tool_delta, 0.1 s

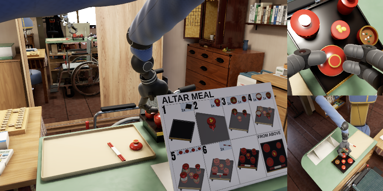R 74 393 941, 30 85 43, 94 -19 -27, 26, tips 0 -26 159, 15 23 160, -15 24 161. Base. Camera 502, 0 33 95, 100 0 0

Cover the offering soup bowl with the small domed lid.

R501501498500500500499t500501500i500500500m500500500
